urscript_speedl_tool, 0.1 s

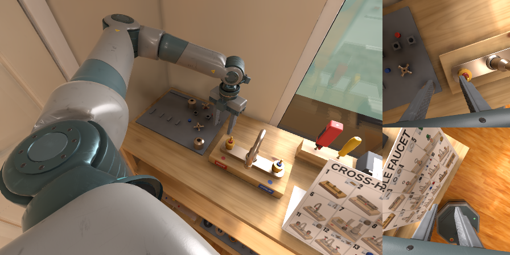R 487 404 -5, 0 100 1, -21 1 -98, 40. L 130 553 498, 1 100 0, 73 0 -69, 61. Base. Head 47 48. Camera 711, 0 75 67, 100 0 0

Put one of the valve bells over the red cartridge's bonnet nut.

speedl(in_tool([0.000, 0.000, 0.000, 0.00, 0.00, 0.00]), a=5) # right
rq_move(176) # right
speedl(in_tool([-0.104, -0.142, 0.142, 0.00, 0.00, 0.00]), a=5) # left
rq_move(134) # left
set_base([0.000, 0.000, 0.00])
set_head([0.00, 0.00])
